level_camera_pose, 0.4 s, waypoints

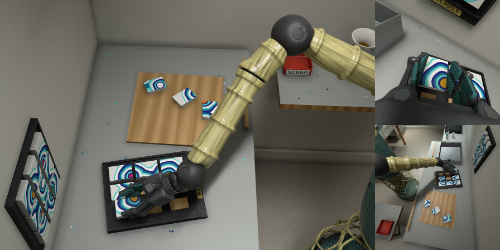R -164 1310 693, -80 59 -10, -18 -8 98, 54. Base. Camera 1384, 1 80 60, 100 -1 0
R459828423420559490482492598054 B500500500

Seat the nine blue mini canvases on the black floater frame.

R457829423420559490482492598046
